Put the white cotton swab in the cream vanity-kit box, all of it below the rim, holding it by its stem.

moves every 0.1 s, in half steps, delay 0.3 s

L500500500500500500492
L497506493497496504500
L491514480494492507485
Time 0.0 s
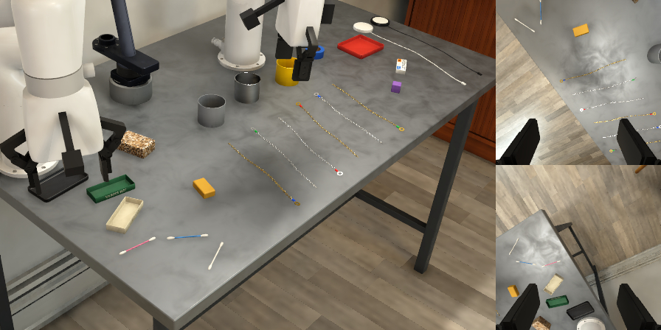C535 R445657454506600497406505465089e406572554 L528648536495600492473507596089e513573646

L483526468490486511500
L474534455485480516480
L471540447483476519500
L469542444483474521488
L469542444482474522500
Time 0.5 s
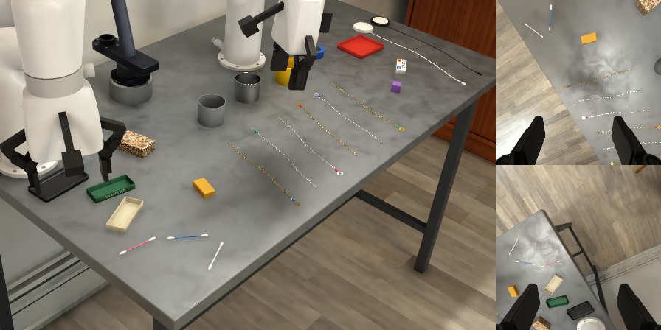C535 R445657454506600497406505465089e406572554 L524653528487598483461511592067e514574643

L467542440479472521489
L468544442479472521500
L466544443479472521489
L469546444481474520500
L469546444481474520488
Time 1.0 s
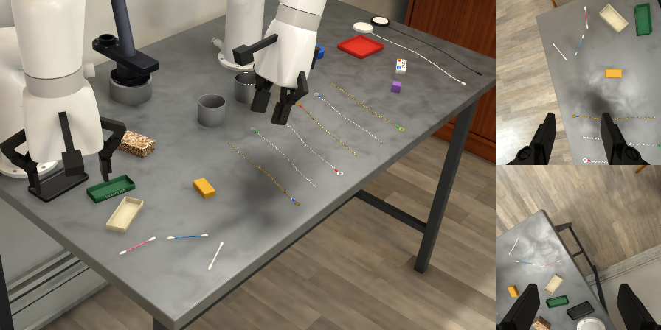C535 R445657454506600497406505465089e406572554 L516664514476590463438515577051e516577636

L469548444480472523500
L470548446479472521488
L473550447479472521500
L472552445479472521489
L473558448481472520500
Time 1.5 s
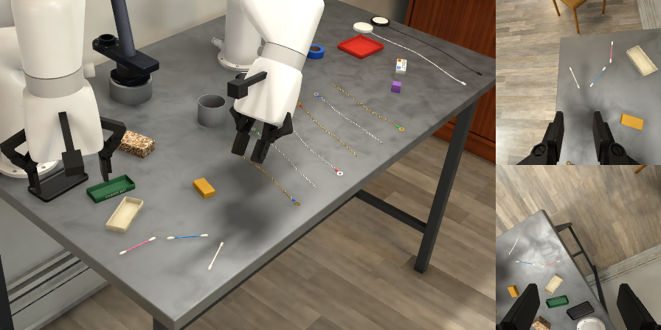C535 R445657454506600497406505465089e406572554 L509675501471579446421513560033e520584625

L472558449481474520500
L477558456483474519500
L487548459483474519500
L492540464485478516500
L497534470489486510500
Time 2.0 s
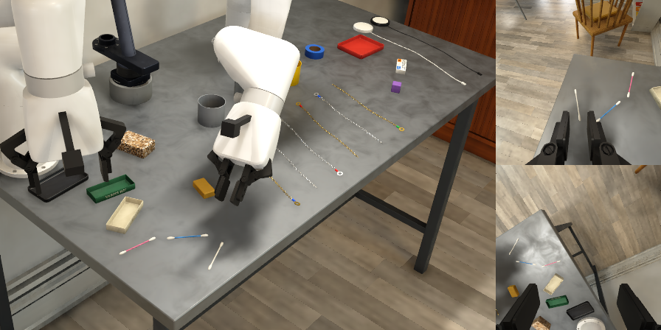C535 R445657454506600497406505465089e406572554 L502690489473564428408505539022e537606609

L495522480493494503500
hold
hold
L502498499
hold
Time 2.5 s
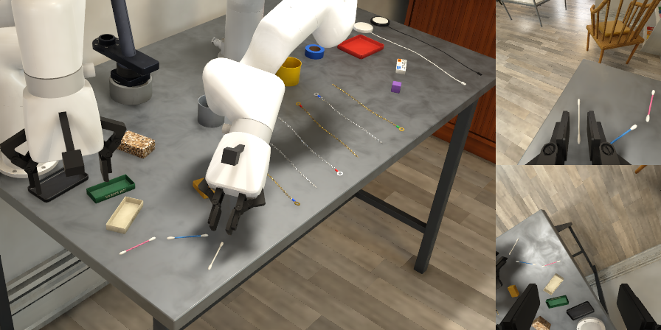C535 R445657454506600497406505465089e406572554 L500698483476557421404500529022e545626604

L499504498
L493514486
L490528474
L491536476
L497534484
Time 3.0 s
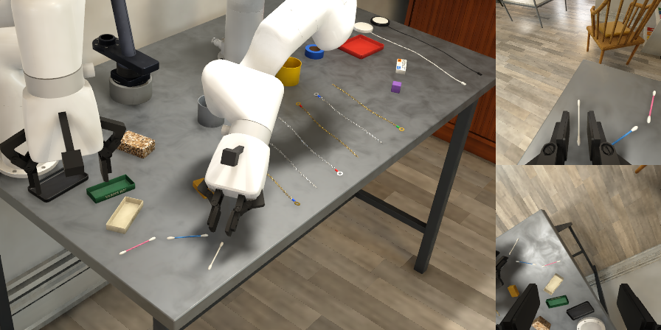C535 R445657454506600497406505465089e406572554 L500699481476556421404500529022e544627603

L498526492
L499520498
L502510499
hold
hold
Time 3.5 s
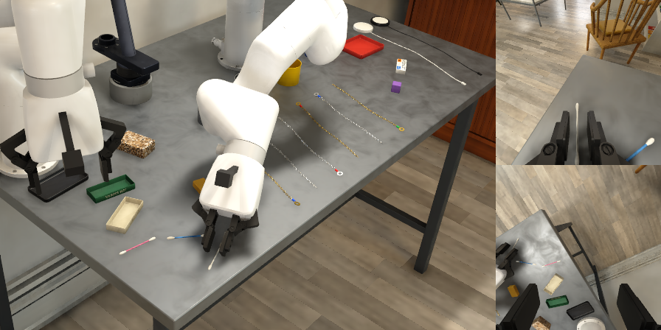C535 R445657454506600497406505465089e406572554 L499707478476556421404500529022e541633600

L498502501500500500478
hold
hold
hold
hold
hold
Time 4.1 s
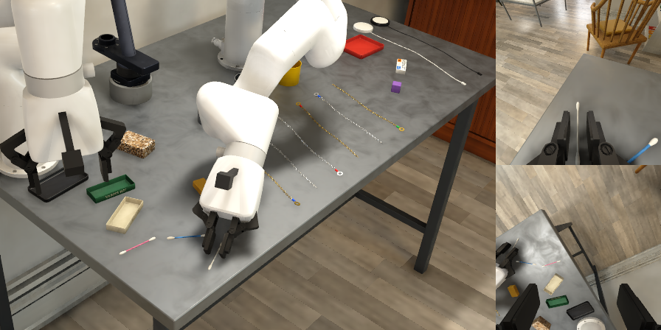C535 R445657454506600497406505465089e406572554 L498707478476556421404500529015e541634600

hold
hold
L502482499e504492503
L498462501
L482438509
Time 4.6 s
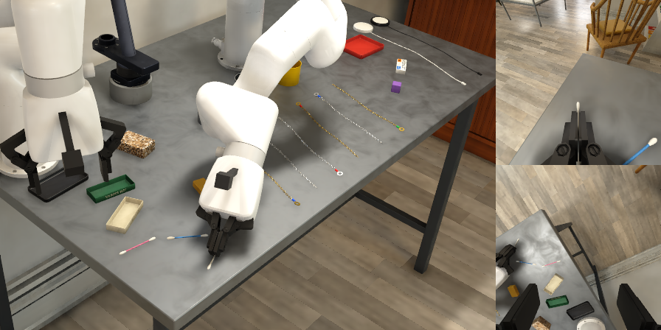C535 R445657454506600497406505465089e406572554 L499707478476556421404500529001e541634600

L460436519
L434454533500498500500
L417478544
L402494551502498499500e478510486
L402498551
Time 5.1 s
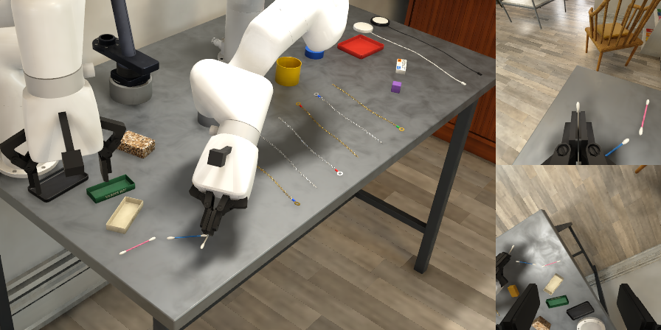C535 R445657454506600497406505465089e406572554 L492695481477556420404500528001e540625601

L402502551
L402506551500498500500e459518479
L413510546e457524480
L428520539500498500500e460526481
L454530524e471528485
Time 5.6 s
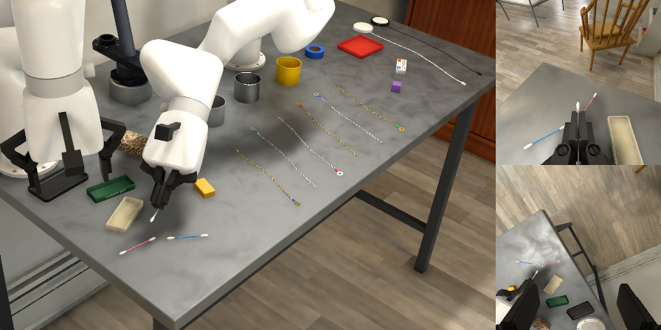C535 R445657454506600497406505465089e406572554 L465694496478557421404500527001e532628597

L474534515
L491522504
hold
hold
hold
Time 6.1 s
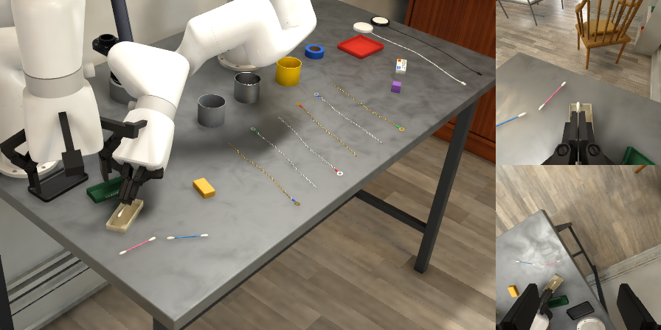C535 R445657454506600497406505465089e406572554 L456701501478557421404500526001e526634594

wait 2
L500510500
L498520501
L498528501
L499522498
L500518500
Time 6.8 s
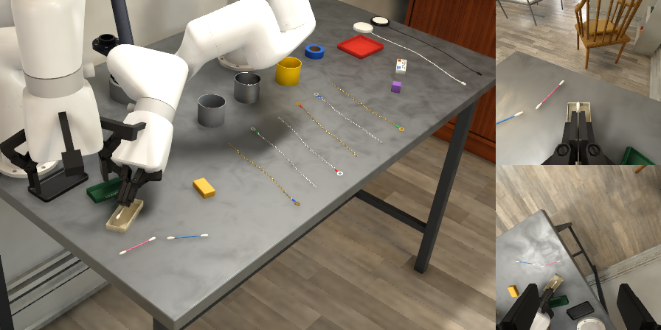C535 R445657454506600497406505465089e406572554 L456703501478557421404500526001e525635594

L500512500500500500510
L500508500500500500503
hold
hold
hold
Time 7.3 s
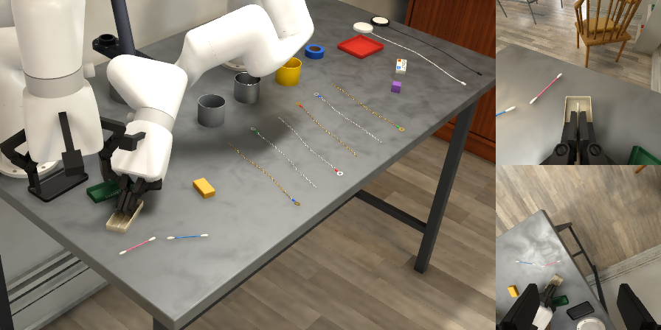C535 R445657454506600497406505465089e406572554 L456707501478557421404500526008e525637593

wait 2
L498480501
L499456503500500500540e507474506
L503428512500500500540e516456510
L510420531502500499540e526444517
L513414547500500500536
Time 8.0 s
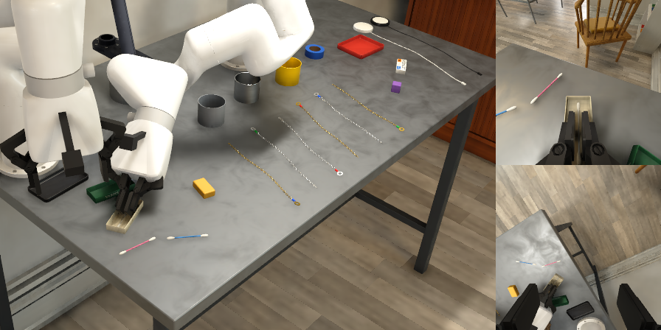C535 R445657454506600497406505465089e406572554 L456702501478557420404500526009e525635594

L514420558
L516434552
L511450541e524464522
L507476523
hold
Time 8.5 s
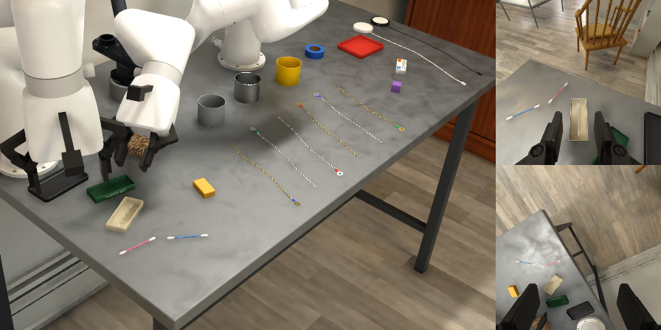C535 R445657454506600497406505465089e406572554 L459682512478556420404500526048e533620600

hold
L502500499
hold
hold
hold
hold
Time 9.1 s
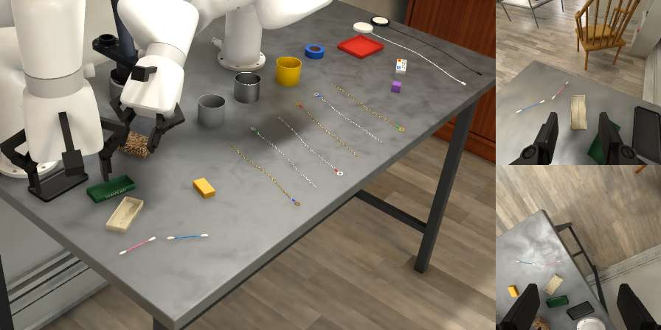C535 R445657454506600497406505465089e406572554 L460679515478557421404500526050e535618601

hold
hold
hold
hold
hold
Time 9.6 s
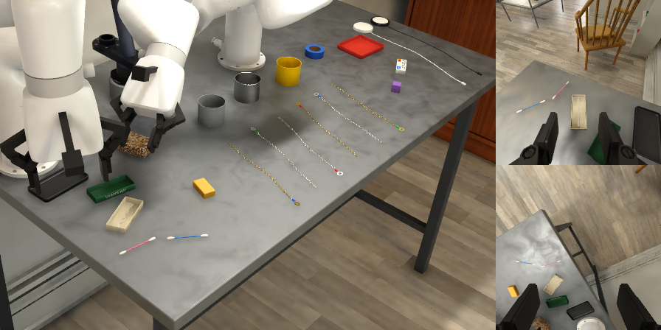C535 R445657454506600497406505465089e406572554 L460679515478557421404500526050e535618601

hold
hold
hold
hold
hold
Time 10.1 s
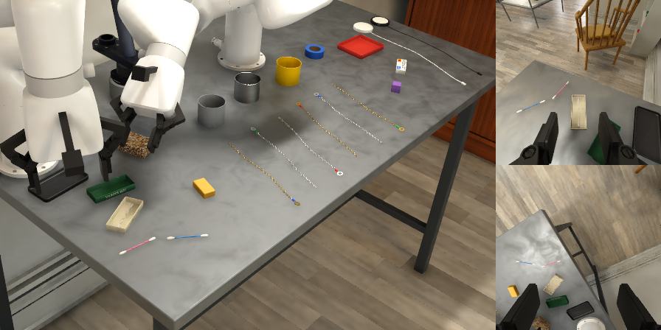C535 R445657454506600497406505465089e406572554 L460679515478557421404500526050e535618601

done
